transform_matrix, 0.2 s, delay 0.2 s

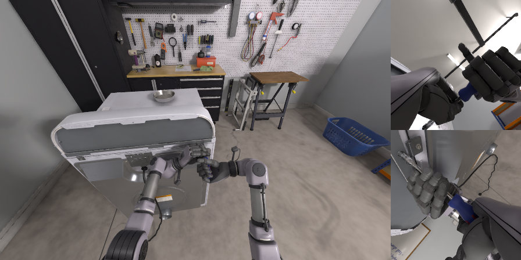R 556 1 940, -6 87 49, 7 50 -87, 16, tips 9 8 124, 22 42 68, 5 37 65, -11 35 59, -27 35 54. L 636 -56 901, 18 -98 -3, 0 3 -100, 0, tips 14 -47 122, 21 -51 125, 5 -46 123, -11 -48 122, -30 -57 109. Base. Head 0 40. Camera 243 0 1385, 76 0 -64, 0 -100 0
right matrix: 0.996 0.067 -0.061 0.556 0.020 0.496 0.868 0.001 0.089 -0.866 0.493 0.940; gripper: 0.016; thumb: 0.009 0.008 0.124; index: 0.022 0.042 0.068; middle: 0.005 0.037 0.065; ring: -0.011 0.035 0.059; little: -0.027 0.035 0.054
left matrix: -0.984 -0.005 0.177 0.636 -0.177 0.031 -0.984 -0.056 -0.001 -0.999 -0.032 0.901; gripper: 0.000; thumb: 0.014 -0.047 0.122; index: 0.021 -0.051 0.125; middle: 0.005 -0.046 0.123; ring: -0.011 -0.048 0.122; little: -0.030 -0.057 0.109
base: 0.000 0.000 0.000
head: 0.001 0.698

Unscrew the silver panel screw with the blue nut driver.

right matrix: 0.999 0.001 0.054 0.572 -0.007 0.994 0.112 -0.054 -0.054 -0.113 0.992 0.972; gripper: 0.020; thumb: 0.008 0.008 0.124; index: 0.022 0.043 0.061; middle: 0.005 0.042 0.060; ring: -0.011 0.039 0.058; little: -0.027 0.037 0.055
left matrix: -0.983 -0.004 0.183 0.641 -0.183 0.031 -0.983 -0.049 -0.001 -0.999 -0.032 0.906; thumb: 0.021 -0.082 0.099; index: 0.019 -0.027 0.112; middle: 0.005 -0.038 0.118; ring: -0.010 -0.041 0.119; little: -0.030 -0.055 0.109
base: 0.000 0.000 -0.001
